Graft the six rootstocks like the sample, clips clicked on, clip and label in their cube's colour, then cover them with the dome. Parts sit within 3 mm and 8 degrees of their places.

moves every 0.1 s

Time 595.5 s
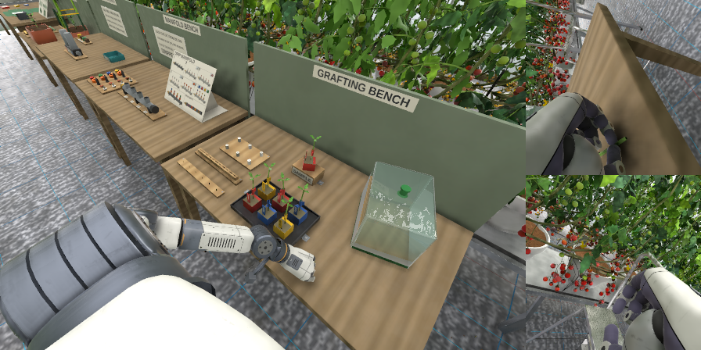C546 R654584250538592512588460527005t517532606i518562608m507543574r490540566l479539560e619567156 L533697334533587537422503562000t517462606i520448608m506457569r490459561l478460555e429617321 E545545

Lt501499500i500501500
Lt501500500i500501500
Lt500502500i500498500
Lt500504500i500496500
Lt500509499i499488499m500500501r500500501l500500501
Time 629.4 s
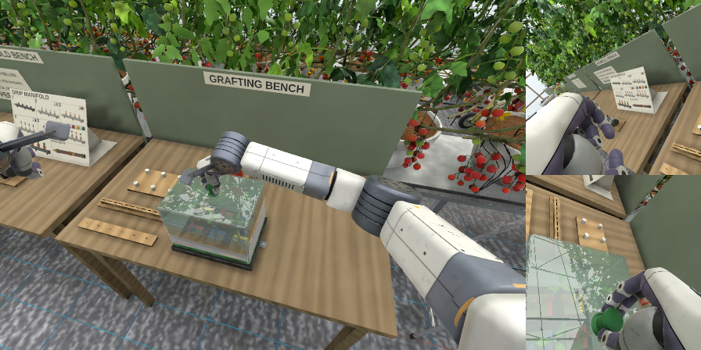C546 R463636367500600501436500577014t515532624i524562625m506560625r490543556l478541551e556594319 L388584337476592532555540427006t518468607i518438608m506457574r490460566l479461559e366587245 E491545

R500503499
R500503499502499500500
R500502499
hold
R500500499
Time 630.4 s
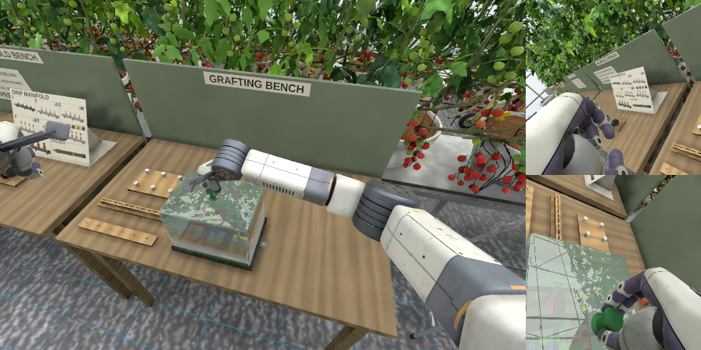C546 R463640367500600503436498576014t515532624i524562626m506560625r490543556l478541551e557596318 L388584337476592532555540427006t518468607i518438608m506457574r490460566l479461559e366587245 E491545

R497501505
R496498506e495495503
R496496506501500501500e496495503
R498499502502500501500e501498501
R501502497503500502500
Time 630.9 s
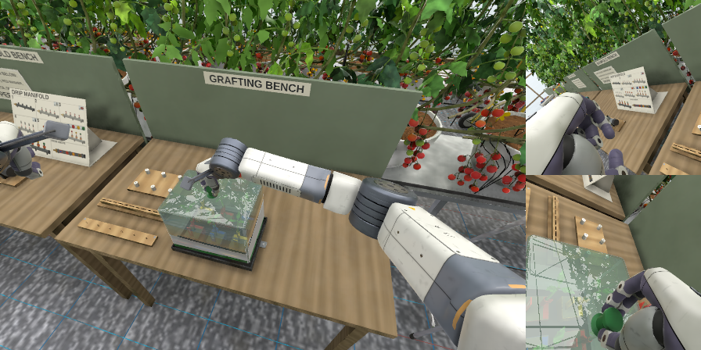C546 R462640369500600504436497576014t515532624i524562626m506560625r490543556l478541551e555595318 L388584337476592532555540427006t518468607i518438608m506457574r490460566l479461559e366587245 E491545

R503504494504500502500
R504505493504500502500
R503504493
R503503495
R501502497
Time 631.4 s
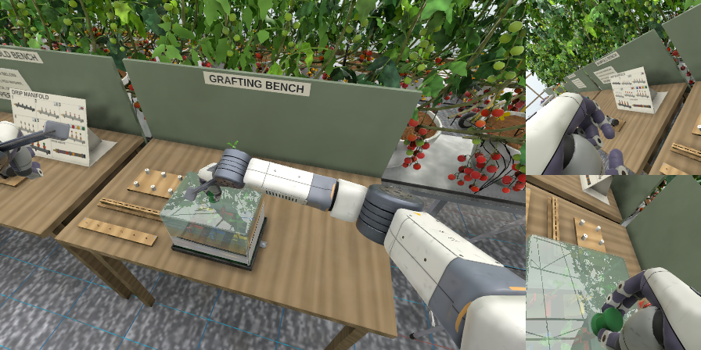C546 R463642367498600508436492576014t515532624i524562626m506560625r490543556l478541551e559598317 L388584337476592532555540427006t518468607i518438608m506457574r490460566l479461559e366587245 E491545

R501502498
R501502498
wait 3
R500502500t501511497i499492497m500495498
Rt500504499i500497499m500498499
Rt500499500i500501500m500501500
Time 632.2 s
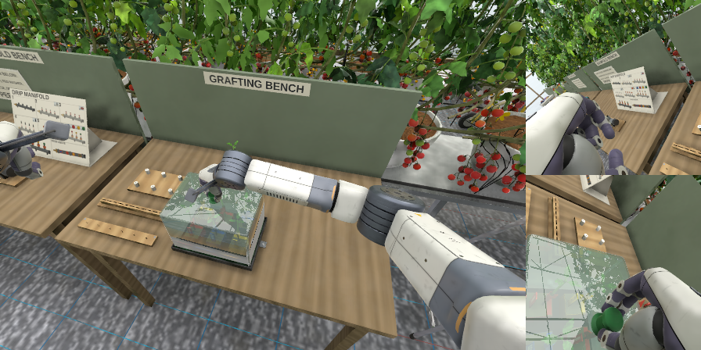C546 R463643367498600508436492576015t515531624i525563625m506560625r490543556l478541551e559598317 L388584337476592532555540427006t518468607i518438608m506457574r490460566l479461559e366587246 E491545

Rt500497500i499503500m500503500
Rt500495500i499505500m500505500
Rt500483499i499517499m500519500r500498504l500499501
Rt500484500i500516500m500519500r500499504l501498505
Ri500511500m500513500r500498507l501499504
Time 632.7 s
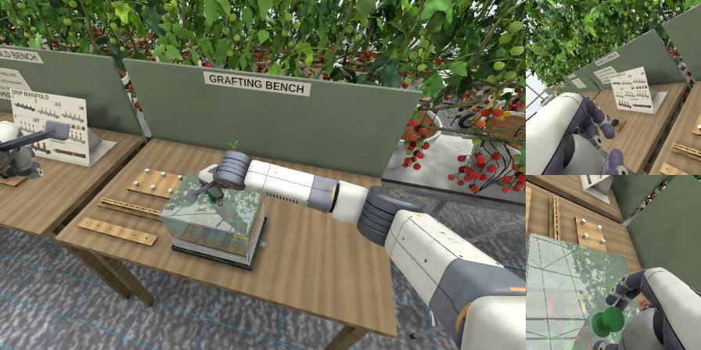C546 R463643366498600508436492576049t515515624i524579625m506579625r490542559l478540554e559598316 L388584337476592532555540427006t518468607i518438608m506457574r490460566l479461559e366587246 E491545

Rt500496500i500503500
Rr500500503l500500502
Rr500500502
Rr500500502l500500502
R500498500r500500502
R500490500r500500502l501500502
R500478500
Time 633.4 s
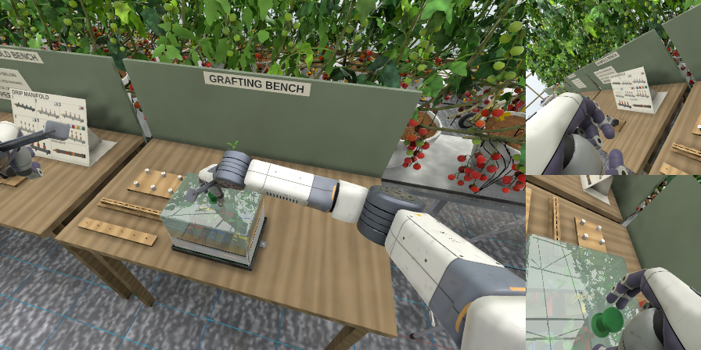C546 R463642366498600508436492576052t515513624i524580625m506581625r490541565l478540558e559598317 L388584337476592532555540427006t518468607i518438608m506457574r490460566l479461559e366587246 E491545

R500464499
R502454497l500499501
R508452489
R515455481e517480507
R520467473e522487503
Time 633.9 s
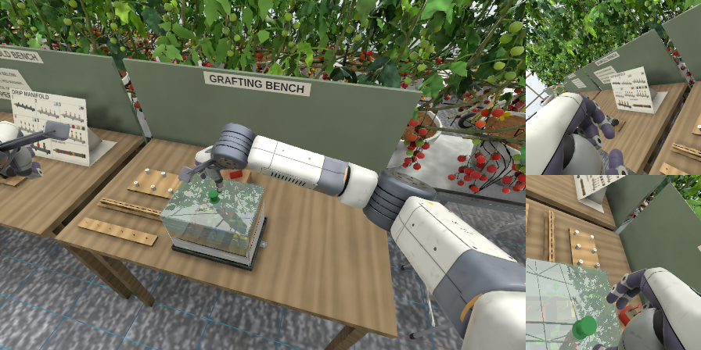C546 R466622363497600508436492576052t515513624i524580625m506581625r490541566l478539560e563591320 L388584337476592532555540427006t518468607i518438608m506457574r490460566l479461559e367587245 E491545

R521479472
R519489475499500499500
R514493482
R507497490
R502499496
